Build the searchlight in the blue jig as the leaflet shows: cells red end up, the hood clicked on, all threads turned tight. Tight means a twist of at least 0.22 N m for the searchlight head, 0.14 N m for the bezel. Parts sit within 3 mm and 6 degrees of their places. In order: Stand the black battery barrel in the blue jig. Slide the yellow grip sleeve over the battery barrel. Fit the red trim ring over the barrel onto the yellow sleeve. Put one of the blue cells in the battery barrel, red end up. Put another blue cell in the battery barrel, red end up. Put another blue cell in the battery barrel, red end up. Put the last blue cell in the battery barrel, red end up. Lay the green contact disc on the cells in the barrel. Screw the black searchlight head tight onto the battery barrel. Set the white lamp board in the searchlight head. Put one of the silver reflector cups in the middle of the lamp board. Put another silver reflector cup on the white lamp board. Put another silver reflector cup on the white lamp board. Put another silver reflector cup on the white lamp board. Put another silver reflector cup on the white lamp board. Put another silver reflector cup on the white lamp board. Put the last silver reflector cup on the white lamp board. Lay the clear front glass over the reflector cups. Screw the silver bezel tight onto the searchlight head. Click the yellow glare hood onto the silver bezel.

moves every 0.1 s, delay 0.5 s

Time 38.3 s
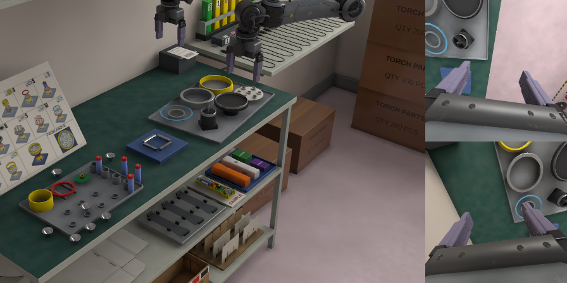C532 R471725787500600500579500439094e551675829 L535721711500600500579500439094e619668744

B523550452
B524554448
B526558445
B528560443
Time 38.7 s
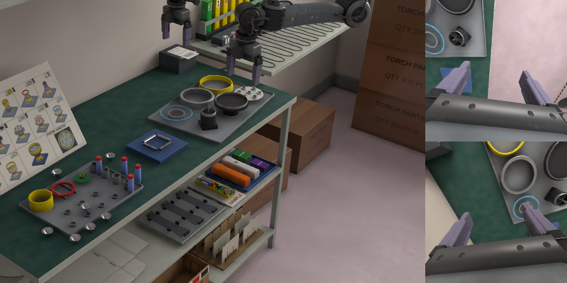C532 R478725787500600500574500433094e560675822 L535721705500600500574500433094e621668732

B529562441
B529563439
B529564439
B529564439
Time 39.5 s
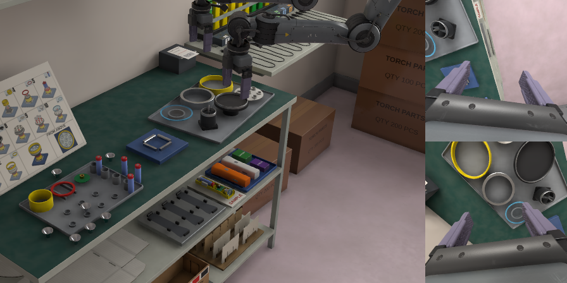C532 R501725779500600500548500412094e589675787 L527721683500600500548500412094e618668682

B524552450
B521548455
B518542460
B515536465
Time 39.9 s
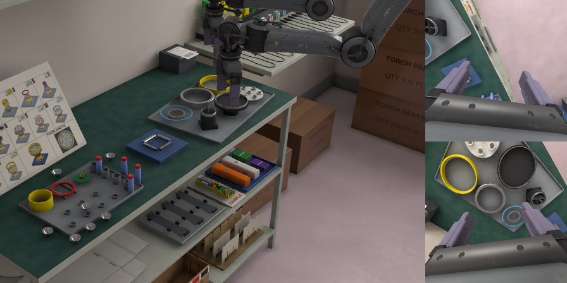C532 R512725772500600500531500405094e600675763 L520721672500600500531500405094e610668654

B513530471
B510524477
B507518483
B504511490
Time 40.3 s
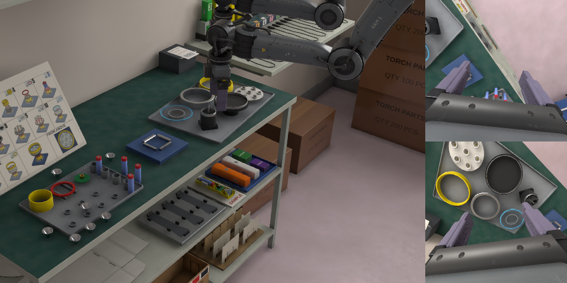C532 R519725764500600500517500401094e606675742 L513721665500600500517500401094e598668633

hold
hold
hold
hold
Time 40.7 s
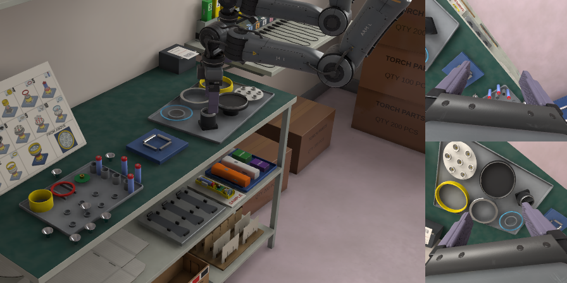C532 R523725760500600500508500400094e608675729 L509721661500600500508500400094e590668621

hold
hold
hold
L498500499500501501500
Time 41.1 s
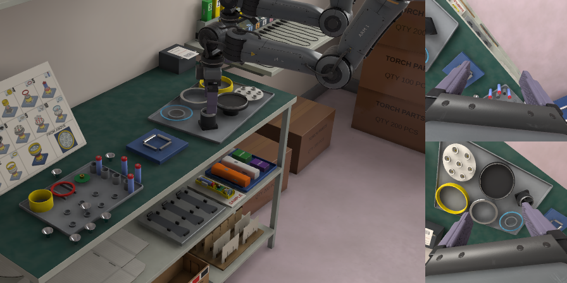C532 R524725759500600500507500400094e608675726 L508721661500600500507500400094e589668619

L494498496499502503500
L488497492498503505500
L481495488496505508500
L476493485495507511500
L473491482495508513500
L470489480494510514500
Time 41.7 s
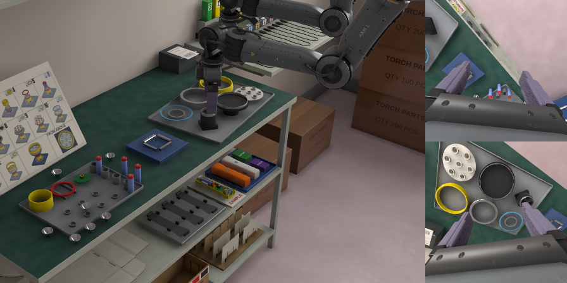C532 R524725759500600500507500400094e608675726 L508721661499600500507500400094e589668619

L467487478493513515500
L466485476492514516500e484491463
L467484474492516516500e483488458
L469483472491518514500e484484456
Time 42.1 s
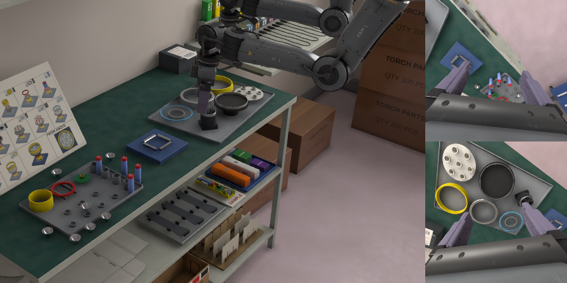C532 R524725759500600500507500400094e608675726 L500719656487599495499495400094e585668613

L474485471490519513500e485481455
L479487469490520511500e488478452
L485491464490520508500e490474451
L490494460490520505500e493470451
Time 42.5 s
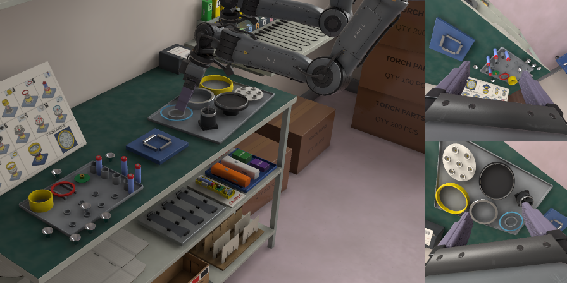C532 R524725759500600500507500400094e608675726 L486714647464593490484483403094e579665599

L498498455490520502500e496467451
L506501449490518498500e501465452
L514504442490516495500e505462454
L522505438491514492500e509460456
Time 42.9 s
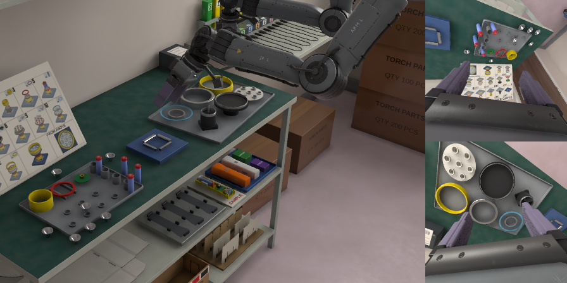C532 R524725759500600500507500400094e608675726 L474707634443582491462464415094e572657580

L530507433493512490500e514460459
L537506431494509488500e518461462
L544505430495506486500e521462466
L549503432496503485500e523464471
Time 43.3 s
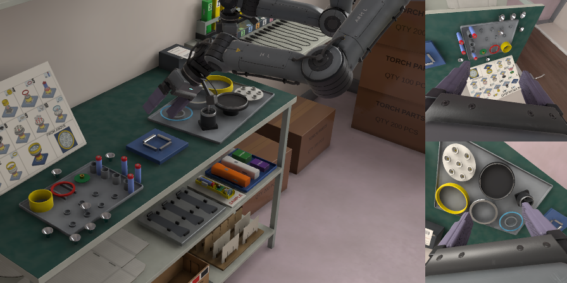C532 R524725759500600500507500400094e608675726 L472706614438578496441451436094e570642558

L553501436498500484500e526467475
L556500442500498484500e528471479
L557498449501497485500e529473482
L557497456501496486500e527477486
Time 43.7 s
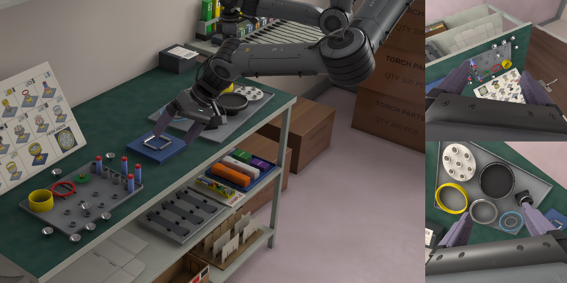C532 R524725759500600500507500400094e608675726 L484708585449586497424453454094e575625539

L554496464502495487500e526481489
L549496472503495489500e525483491
L544496478503495491500e523486493
L537496484503495492500e520490495
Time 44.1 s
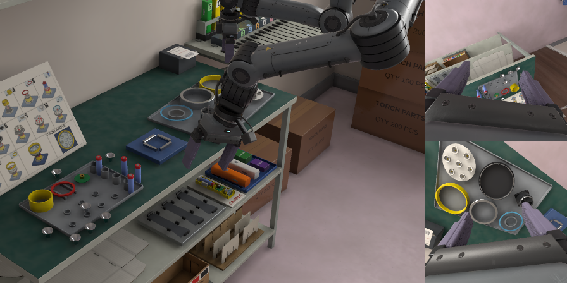C532 R524725759500600500507500400094e608675726 L507709556470595494415470457094e587610528

L530497489503496493500e514493497
L521498492502497495500
L513499495501498497500
L506500498501499499500
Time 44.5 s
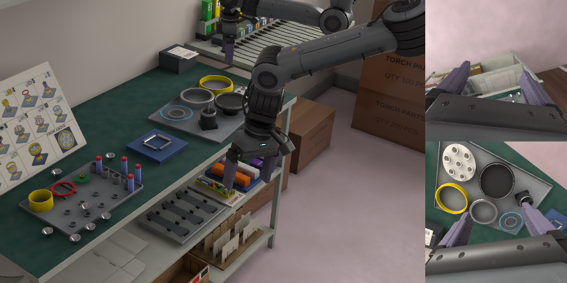C532 R524725759500600500507500400094e608674726 L531707539489599496414488450094e599601522

hold
hold
hold
hold
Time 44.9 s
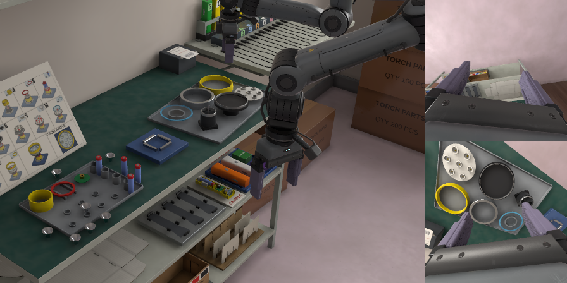C532 R524725759500600500507500400094e608675726 L544706533499600499417499445094e606597520

R497498498500499500500
R492496495501497501500
R487493492502496502500
R484491489503494502500
R480488486504492503500
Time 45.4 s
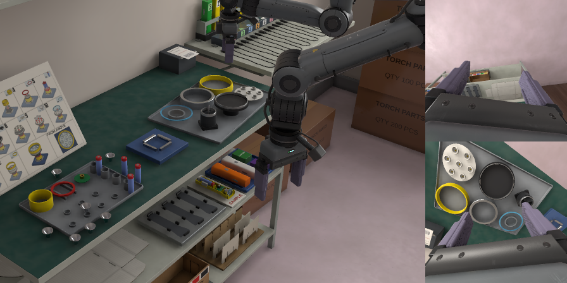C532 R524725759500600500507500400094e608675726 L546706533500600500417500444094e607597520

R477486483504491503500
R475485478504489504500
R474484475506487504500
R475483471507486504500
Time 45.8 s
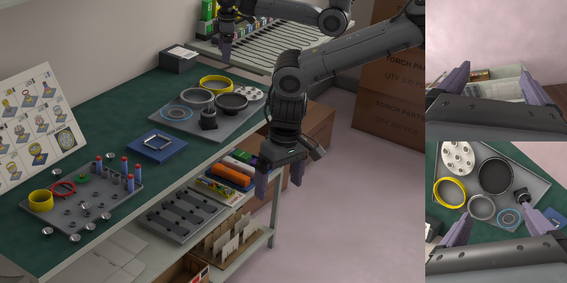C532 R520723757498600502512502401094e607675728 L546706533500600500417500444094e607597520

R477482469507485504500
R480484466508484504500
R484486465509483504500e484495514
R488489464510483504500e484495514
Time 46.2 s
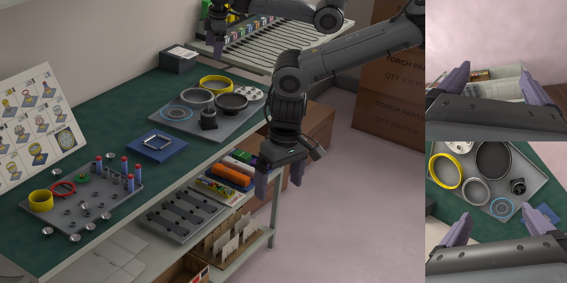C532 R509717748493599508527510404094e603674732 L546706533500600500417500444094e607597520

R493492464511482504500
R499496466511481503500
R503499467511481503500
R505501466510480504500
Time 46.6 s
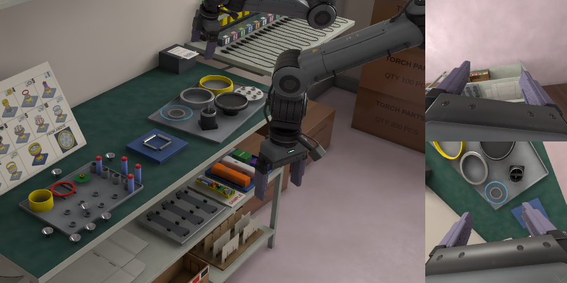C532 R499709735484597519547524415094e596673739 L546706533500600500417500444094e607597520

R504501462508477506500
R502499453505475507500
R502494443501472508500e473486505
R504490433497468508500e469485501 L500499500
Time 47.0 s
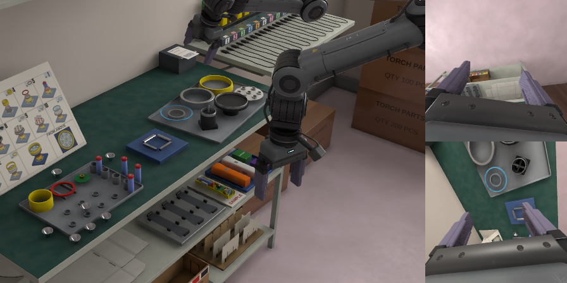C532 R497706719472592529567540437094e589670747 L546706533500600500417500444094e607597520

R511489427494466506500e467482500
R521490427493464503500e466479499
R531493434494464499500e466477498
R540499448497465496500e467475498
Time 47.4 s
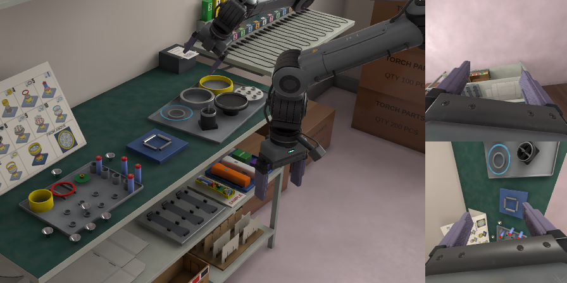C532 R498706701454585526579553469094e580664756 L546706533500600500417500444094e607597520

R546505465500467493500e469474499
R548510483503471491500e472474499
R548514499506474489500e474473500
R545516512509478488500e477473500
